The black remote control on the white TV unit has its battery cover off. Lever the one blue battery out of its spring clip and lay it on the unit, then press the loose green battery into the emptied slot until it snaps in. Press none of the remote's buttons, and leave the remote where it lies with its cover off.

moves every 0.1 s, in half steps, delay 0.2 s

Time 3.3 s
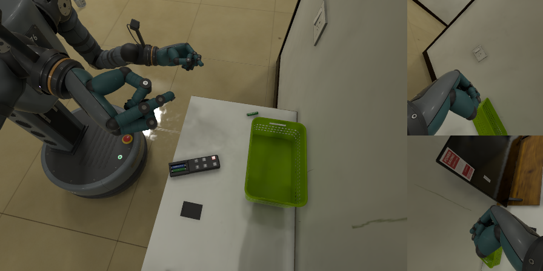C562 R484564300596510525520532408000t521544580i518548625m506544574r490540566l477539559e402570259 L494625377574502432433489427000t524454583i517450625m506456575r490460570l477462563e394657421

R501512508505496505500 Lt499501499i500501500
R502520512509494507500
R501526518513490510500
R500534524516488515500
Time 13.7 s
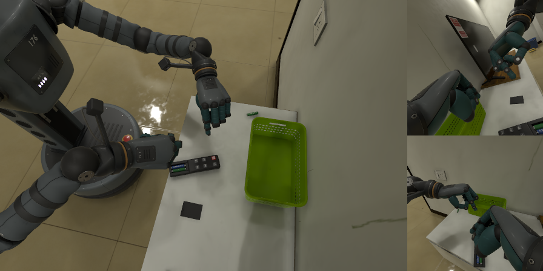C562 R475626315515578561599491488000t521544580i518548625m506544574r490540566l477539559e389612254 L500627320505579438479561576000t521456580i517453624m506456574r490460566l477461559e449627409

R500530502e504534503 L500532502e500532498
R500542500e504542503 L500542502e498542498
R500552500e500548502 L498552502e496546497
R498548502e500544502 L498546502e498544498
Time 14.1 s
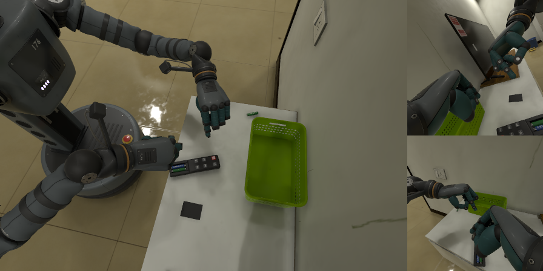C562 R475631315515578561599491488000t521544580i518548625m506544574r490540566l477539559e389618254 L500633320505579438479561576000t521456580i517453624m506456574r490460566l477461559e449634409

R498538502e504540501 L498538502e500540498
R498540500e504542501 L498538502e500540498
R500540502e504542503 L500540502e500540498
R500538502e504540501 L500538500e501538496
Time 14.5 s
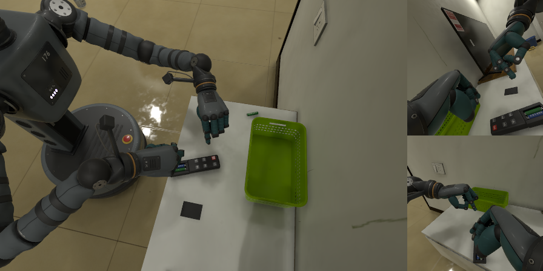C562 R475641315515578561599491488000t521544580i518548625m506544574r490540566l477539559e389628254 L500643320505579438479561576000t521456580i517453624m506456574r490460566l477461559e448643409

R500538502e504540501 L498538500e500538498
R498538500e504542501 L498538502e500538498
R498536500e504542501 L500536502e500538498
R500536502e504540501 L500536502e502538498
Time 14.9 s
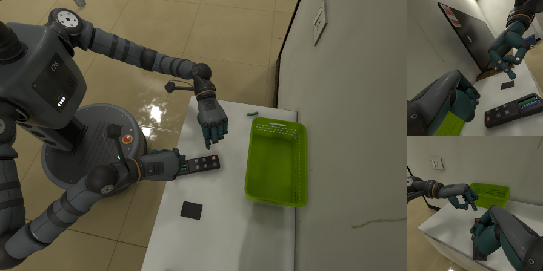C562 R475649315515578561599491488000t521544580i518548625m506544574r490540566l477539559e389634254 L500651320505579438479561576000t521456580i517453624m506456574r490460566l477461559e448650409

R500530502e506538501 L498528502e502536498
R500516502e506528501 L498516502e502524498
hold
hold
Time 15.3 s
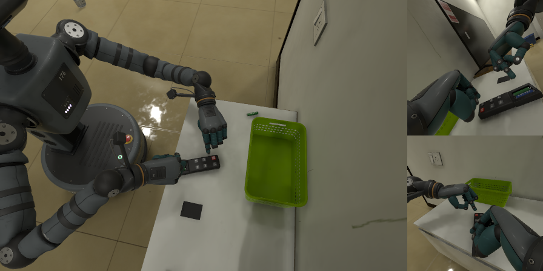C562 R475657315515578561599491488000t521544580i518548625m506544574r490540566l477539559e389643254 L500659320505579438479561576000t521456580i517453624m506456574r490460566l477461559e449659409

hold
R498502500
hold
L500504500
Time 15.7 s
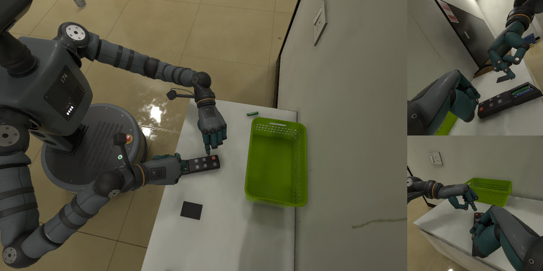C562 R475658316515577561599491488000t521544580i518548625m506544574r490540566l477539559e390644254 L500660320505579438480561576000t521456580i517453624m506456574r490460566l477461559e449660409

R500504500 L501510496
R502508500 L501518494
R502512498 L502528490
R503514496 L502532488
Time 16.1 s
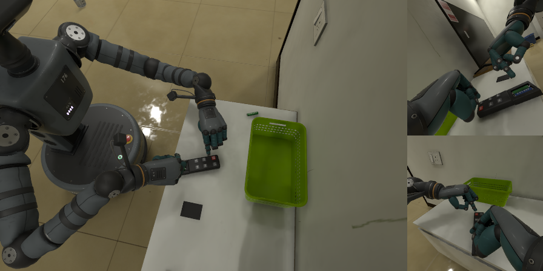C562 R475659315515578561599491488000t521544580i518548625m506544574r490540566l477539559e389645254 L500661320505579438479561576000t521456580i517453624m506456574r490460566l477461559e448660408

R503516494 L500532490
R505518495 L501528494
R505518497 L500520498
R505516497 L498514500
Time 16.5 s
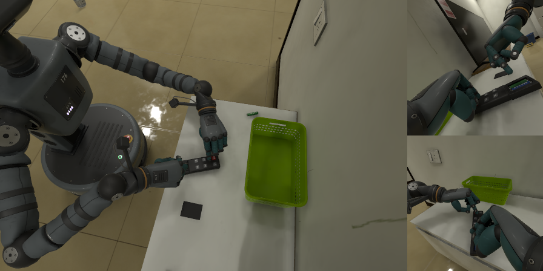C562 R476662314515578561599491488000t521544580i518548625m506544574r490540566l477539559e389646254 L501668317505579438479561576000t521456580i517453624m506456574r490460566l477461559e447662405

R505516495 L498514502
R505518495 L498518502
R505516497500500502500 L498520500
R502512498
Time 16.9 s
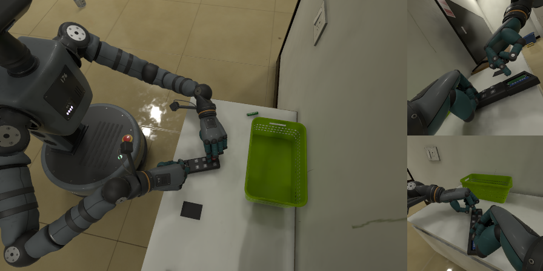C562 R477666313515578561599491488000t521544580i518548625m506544574r490540566l477539559e388647255 L501670317505578437480562576000t521456580i517452625m506456574r490460566l477461559e446663405

R502508498
R502506498
hold
hold
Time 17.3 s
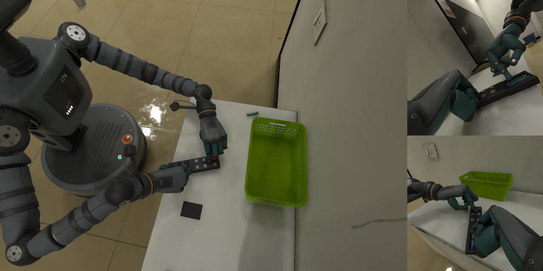C562 R478668312514578561599492488000t521544580i518548625m506544574r490540566l477539559e389648255 L501670317505578437480563575000t521456580i517452625m506456574r490460566l477461559e446663405

hold
R500504500498502498500
R500510498
R500510498
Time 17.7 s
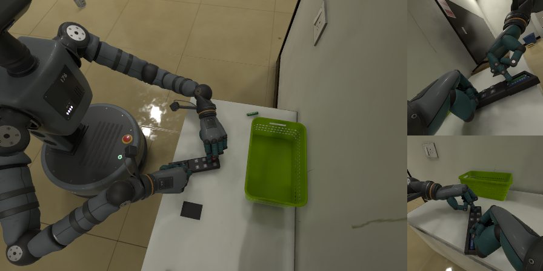C562 R478669312515578561599491488000t521544580i518548625m506544574r490540566l477539559e388648255 L501670317505578437480563575000t521456580i517452625m506456574r490460566l477461559e446663405

R502508500
R504504503
R506502503
R506500503i499501500
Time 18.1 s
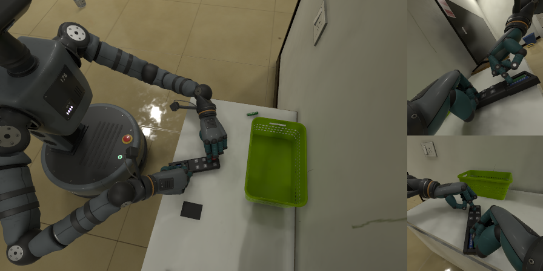C562 R479671312515578561599491487000t521544580i518547624m506544574r490540566l477539559e388649255 L501670317505578437480562575000t521456580i517452625m506456574r490460566l477461559e446663405

R506500503
R504504501i499502501
Ri499503501 Li500501500
R498508502
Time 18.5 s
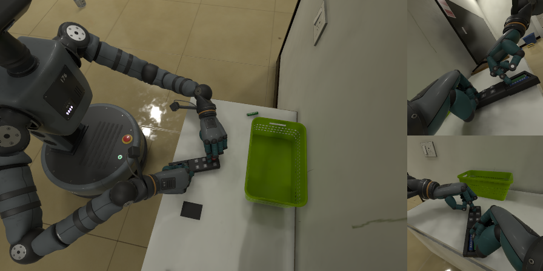C562 R480671312515578561599490487000t521544580i518546624m506544574r490540566l477539559e390649256 L501670317505578437480562575000t521456580i517452625m506456574r490460566l477461559e446663405

R496510501i499504501
R492510501 L498520500
R492510501i499504502
Ri499506502
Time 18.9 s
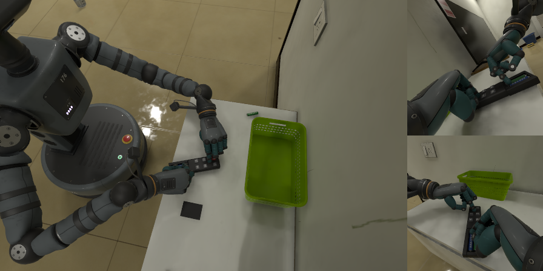C562 R480671312516578561599490487000t521544580i517547624m506544574r490540566l477539559e389649256 L501670317505578437480563575000t521456580i517451625m506456574r490460566l477461559e446663405

R496510501500500502500
Ri499503501
Ri499504501
Ri499503501 Li500502499
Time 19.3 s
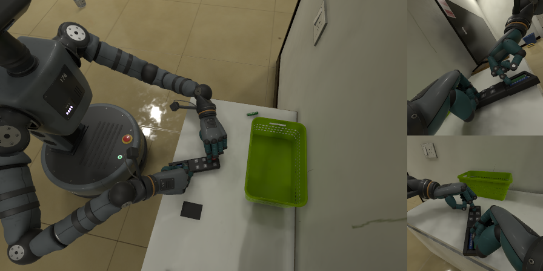C562 R479671312516577561599490487000t521544580i517549625m506544574r490540566l477539559e388649256 L501670317505577437480563575000t521456580i517451625m506456574r490460566l477461559e446663405

R500502502
R502496502 Li501503499
R498494502i500501500 Li500501500
R494494501
R494502499i500498499 Li500503499
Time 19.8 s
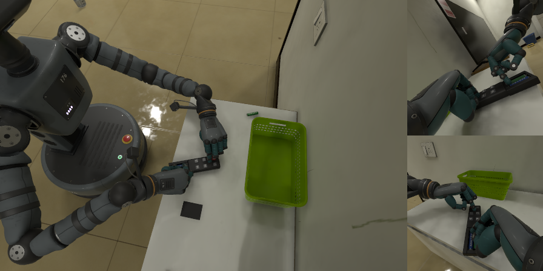C562 R479671312515578561599491487000t521544580i517550625m506544574r490540566l477539559e389649256 L501670317505577437480563575000t521456580i517451625m506456574r490460566l477461559e446663405

R498506500i501496499
R504504501
R506504503i500498500
R506502503i500499500
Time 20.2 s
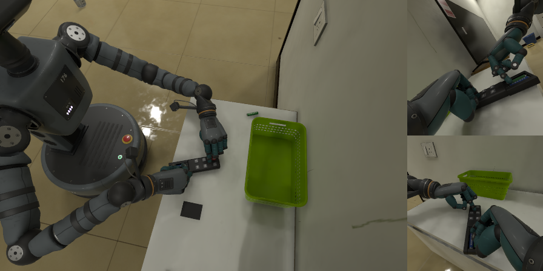C562 R478671312516578561599490487000t521544580i517549624m506544574r490540566l477539559e388649255 L501670317505577437480563575000t521456580i517452625m506456574r490460566l477461559e446663405

R506502503i499502501
R504504503
Ri499503501
R498506502
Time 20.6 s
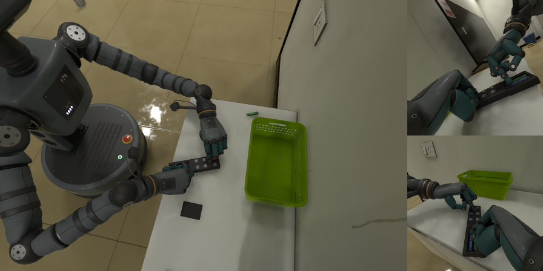C562 R480671312515578561599490487000t521544580i518545624m506544574r490540566l477539559e389649256 L501670317505577437480563575000t521456580i517452625m506456574r490460566l477461559e446663405

R496508501i499504501
R494508501i499505502 Li501503499
R492508501
Ri499505502
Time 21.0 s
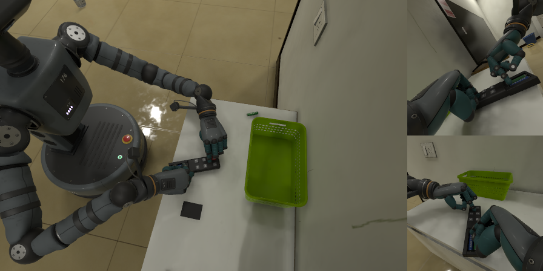C562 R480671312516578561599490487000t521544580i518546624m506544574r490540566l477539559e389649256 L501670317505577437480563575000t521456580i517452625m506456574r490460566l477461559e446663405

hold
hold
hold
R496510499 Li500504499
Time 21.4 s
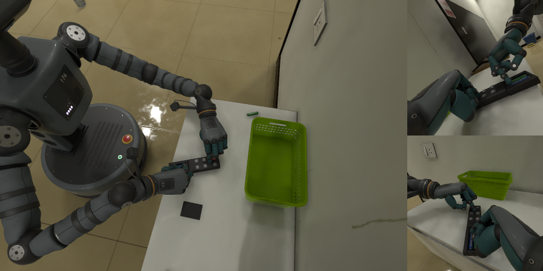C562 R479671312516577561599490487000t521544580i517548625m506544574r490540566l477539559e388649256 L501670317505577437480563575000t521456580i518452625m506456574r490460566l477461559e446663405

R494510499
R492510501
R491508503 L498520502i500503499
R491508503
Ri500498499
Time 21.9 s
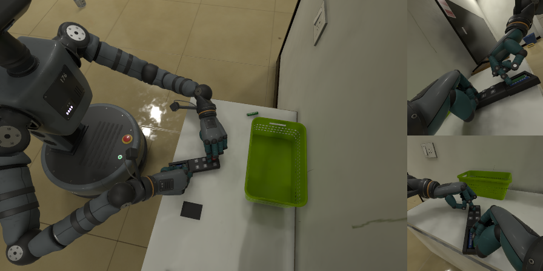C562 R478671312516577561599490487000t521544580i517551625m506544574r490540566l477539559e387649255 L501670317505577437480563575000t521456580i517453624m506456574r490460566l477461559e446663405

hold
Ri501495498 Li500503499
Ri501495499
hold
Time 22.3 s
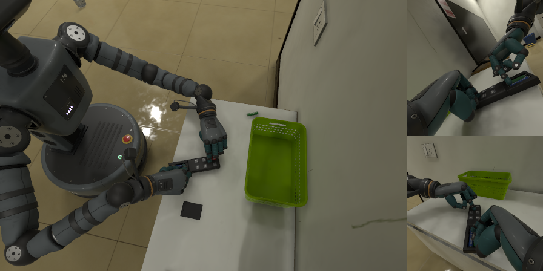C562 R478671312516577561599489487000t521544580i516553626m506544574r490540566l477539559e387649255 L501670317505577437480563575000t521456580i517452625m506456574r490460566l477461559e446663405

Ri500495498
R494508501
R494506501i500496499
hold
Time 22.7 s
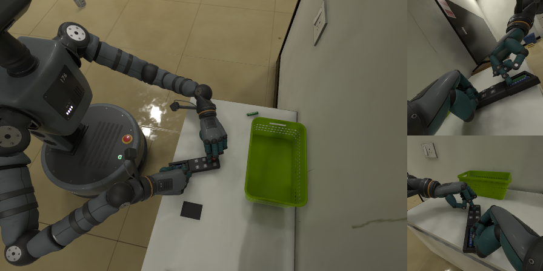C562 R478671312516577561599489487000t521544580i517552626m506544574r490540566l477539559e387649255 L501670317505577437480563575000t521456580i517452625m506456574r490460566l477461559e446663405

Ri501495498
R495504503i501495498
R495502503
Ri501493498
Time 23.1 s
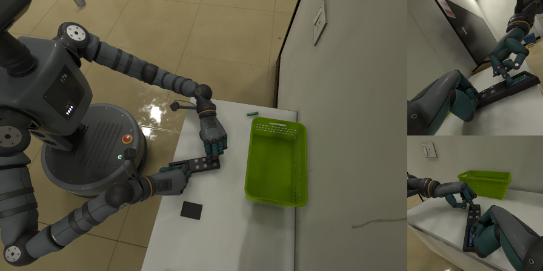C562 R478671311516578561599490487000t521544580i517551625m506544574r490540566l477539559e387648255 L501670317505577437480563575000t521456580i517452625m506456574r490460566l477461559e446663405

R498502502
R498500502i501493497
Ri501494497
R500498502i501495498
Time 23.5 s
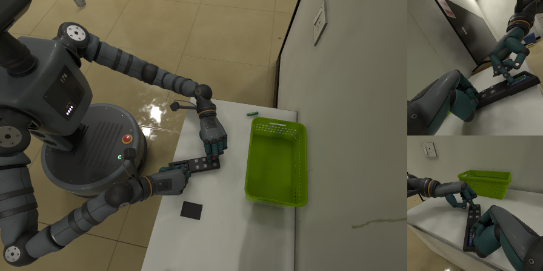C562 R477671311516578561599490487000t521544580i517547624m506544574r490540566l477539559e387648255 L501670317505577437480563575000t521456580i517452625m506456574r490460566l477461559e446663405

R500498502i500498499
R500496502
Ri499504502
R500496500i499506503
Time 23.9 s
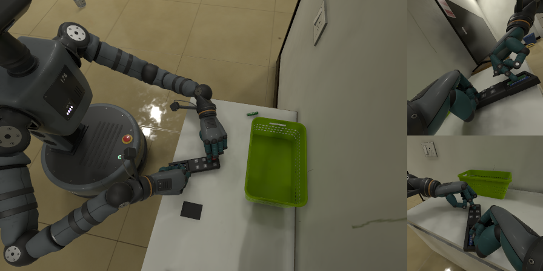C562 R477671312515578561599491487000t521544580i518542622m506544574r490540566l477539559e387648255 L501670317505577437480563575000t521456580i517452625m506456574r490460566l477461559e446663405

R498496500
R498494500
R500494500
R500494502
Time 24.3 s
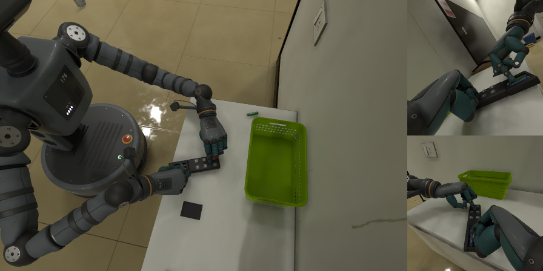C562 R477670312515578561599491487000t521544580i517547624m506544574r490540566l477539559e387648255 L501670317505577437480563575000t521456580i517452625m506456574r490460566l477461559e446663405

R498494502
R500494502
R504496501
R508498501
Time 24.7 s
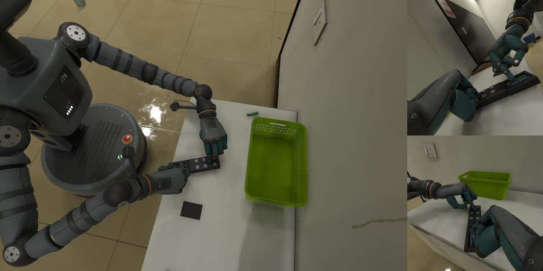C562 R477669312515578561599491487000t521544580i517547624m506544574r490540566l477539559e387648255 L501670317505577437480563575000t521456580i517452625m506456574r490460566l477461559e446663405

R510498502
R508494503
R504488503
R500484500
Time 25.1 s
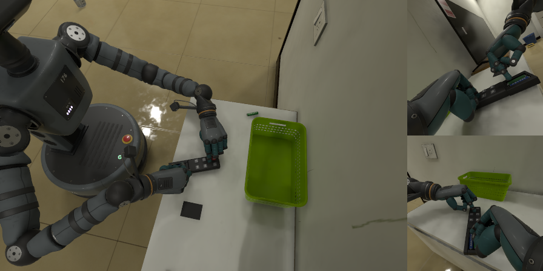C562 R479668312515578561599491487000t521544580i517547624m506544574r490540566l477539559e389648255 L501670317505577437480563575000t521456580i517452625m506456574r490460566l477461559e446663405

hold
hold
Li500503498
hold
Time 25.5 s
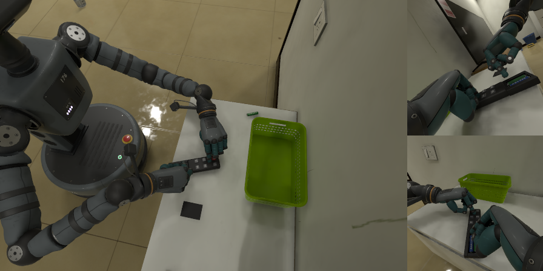C562 R479666312515578561599491487000t521544580i517547624m506544574r490540566l477539559e389647255 L501670317505577437480563575000t521456580i517452625m506456574r490460566l477461559e446663405

hold
hold
R495508503 Li501505499
R495516505
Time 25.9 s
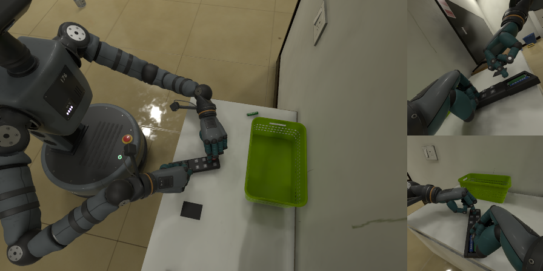C562 R479666312515578561599490487000t521544580i517547624m506544574r490540566l477539559e389647255 L501670317505577437480563575000t521456580i517451624m506456574r490460566l477461559e446663405

R497518504 Li501505498
R500518502
R500514502 Li500505498
R500510502 Li500502499
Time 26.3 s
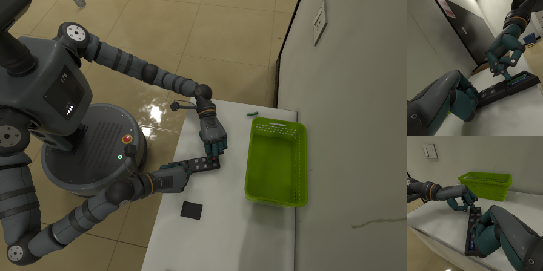C562 R478669312515578561599491487000t521544580i517547624m506544574r490540566l477539559e388649255 L501670317505577437480563575000t521456580i517451625m506456574r490460566l477461559e446663405

R500506500
R500504500 Li500503499
R502504500 Li500502500
R504504503i499502501 Li501508498
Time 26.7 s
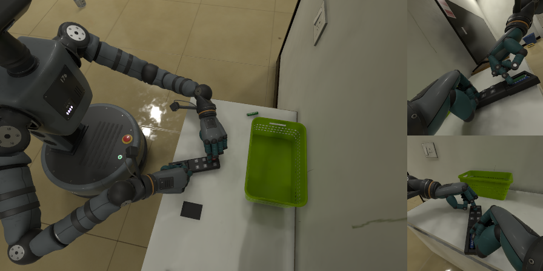C562 R479671312516578561599490487000t521544580i518547624m506544574r490540566l477539559e388649256 L501670317505577437480563575000t521456580i517450625m506456574r490460566l477461559e446663405

R504504503 Li501506498
R504504503 Li501508497
R502506500
hold
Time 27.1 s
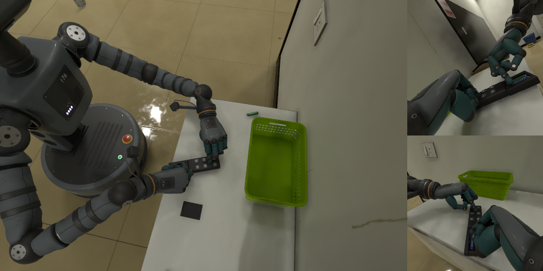C562 R479671313516578561599490487000t521544580i518545623m506544574r490540566l477539559e389650256 L501670317505577437480563575000t521456580i517451625m506456574r490460566l477461559e446663405

R498508500
R498510500i499505502
R496510499 Li501508497
R492510499i499507502
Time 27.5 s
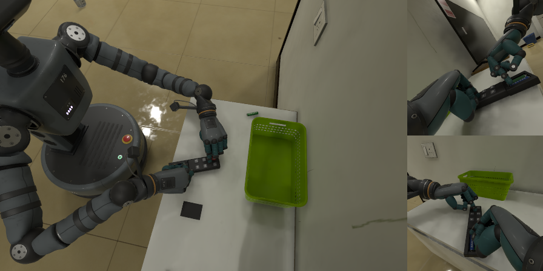C562 R480671313516577561599490487000t521544580i518545623m506544574r490540566l477539559e389650256 L501670317505577437480563575000t521456580i517452625m506456574r490460566l477461559e446663405

hold
R494512501i499504501
Ri499505502
Ri499504501
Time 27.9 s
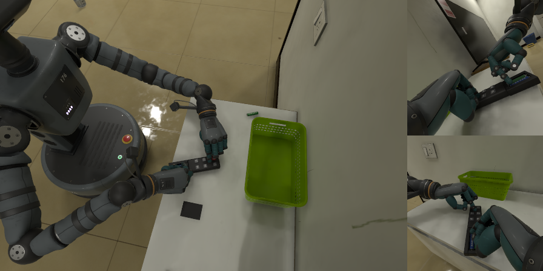C562 R479671312516577561599489487000t521544580i517548624m506544574r490540566l477539559e388649256 L501670317505577437480563575000t521456580i517452625m506456574r490460566l477461559e446663405

R496512499i499503501
hold
Ri499503501
Ri499502501
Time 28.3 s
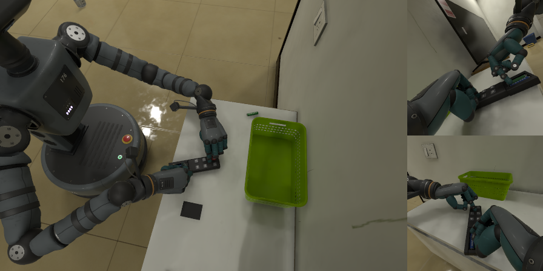C562 R479671312516577561599489487000t521544580i517548624m506544574r490540566l477539559e388649256 L501670317505577437480563575000t521456580i517452625m506456574r490460566l477461559e446663405

R498510502i499503501
R500506502
R502504500i499503501
R504504501i499504501 L498520502
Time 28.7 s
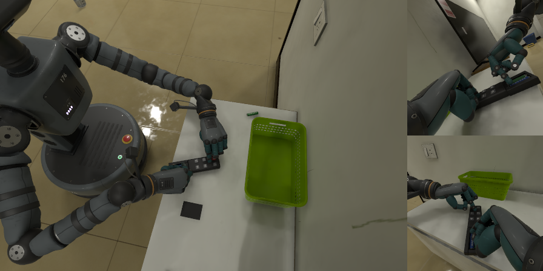C562 R479671312516577561599490487000t521544580i517548625m506544574r490540566l477539559e388649256 L501670317505577437480563575000t521456580i517452625m506456574r490460566l477461559e446663405

R504502503
R504502503
R504502503i499506501
hold
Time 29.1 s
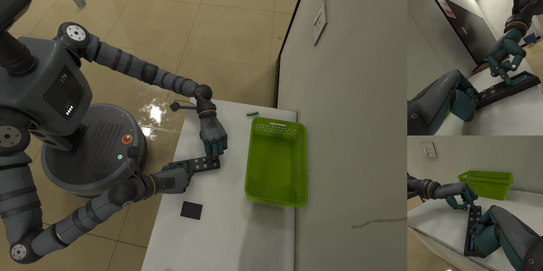C562 R480671313515578561599490487000t521544580i517547624m506544574r490540566l477539559e389650256 L501670317505577437480563575000t521456580i517453624m506456574r490460566l477461559e447663405

R502502502
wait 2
R500502500 Li501506498
R498504500
Ri498508502
R498506500
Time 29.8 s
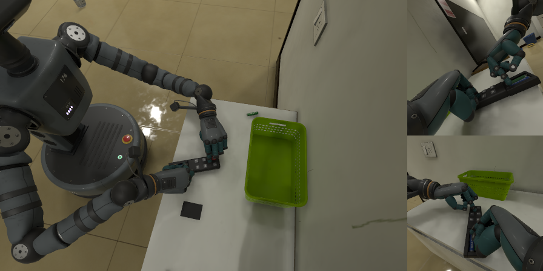C562 R480671313515578561599490487000t521544580i518546624m506544574r490540566l477539559e390650256 L501670317505577437480563575000t521456580i517453624m506456574r490460566l477461559e446663405

R498508500i498508502
Ri498509502
R498508500
Ri498509503
Ri498510503
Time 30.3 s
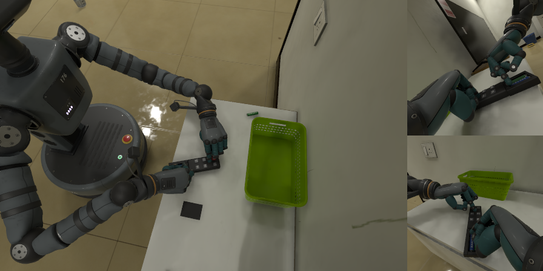C562 R480671313516577561599490487000t521544580i517546624m506544574r490540566l477539559e389650256 L501670317505577437480563575000t521456580i517453624m506456574r490460566l477461559e446663405

hold
Ri498508502
hold
R498510502i498509502
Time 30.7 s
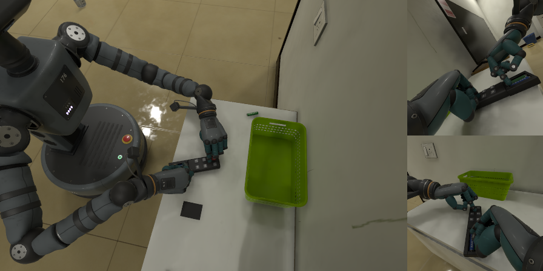C562 R480671312516577561599490487000t521544580i517548624m506544574r490540566l477539559e389650256 L501670317505577437480563575000t521456580i517453624m506456574r490460566l477461559e446663405

R496510501 Li501505498
Ri497512503
R496510499i498507502
Li500504499
